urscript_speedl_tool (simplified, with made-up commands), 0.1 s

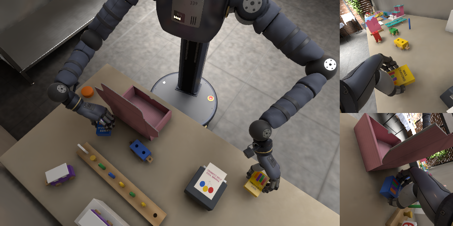R -276 835 371, 13 93 -34, 99 -13 2, 51, tips 16 13 124, 21 79 126, 4 80 125, -13 75 122, -27 75 110. L 342 838 132, -21 92 -34, -71 10 70, 53, tips 16 -12 124, 21 -80 125, 4 -79 125, -13 -79 122, -28 -78 109. Base. Camera 898, 1 89 46, 100 -1 0

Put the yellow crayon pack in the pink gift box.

right: speedl(in_tool([0.106, -0.149, -0.136, 0.06, -0.03, 0.14]), a=5)
right: rq_move(159)
right: set_thumb([0.000, 0.000, 0.000])
right: set_index([0.000, 0.000, 0.000])
right: set_middle([0.000, 0.000, 0.000])
right: set_ring([0.000, 0.000, 0.000])
right: set_little([0.000, 0.000, 0.000])
left: speedl(in_tool([0.055, 0.000, -0.191, 0.00, 0.00, 0.00]), a=5)
left: rq_move(153)
left: set_thumb([0.000, 0.000, 0.000])
left: set_index([0.000, 0.000, 0.000])
left: set_middle([0.000, 0.000, 0.000])
left: set_ring([0.000, 0.000, 0.000])
left: set_little([0.000, 0.000, 0.000])
set_base([0.000, 0.000, 0.00])
